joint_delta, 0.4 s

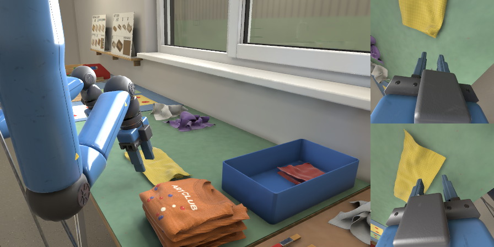R joints -48 -2 120 -12 -106 98, 355 24 837, 27 0 -96, -78 -59 -22, 48. L joints 15 -24 138 6 -93 -103, 348 263 843, 37 0 -93, -93 0 -37, 30. Torso joints 638. Base. Camera 41 -688 1209, 51 80 -32, 84 -54 0

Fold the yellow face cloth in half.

R515572423533473329509 L531543481507459474500 B500500500
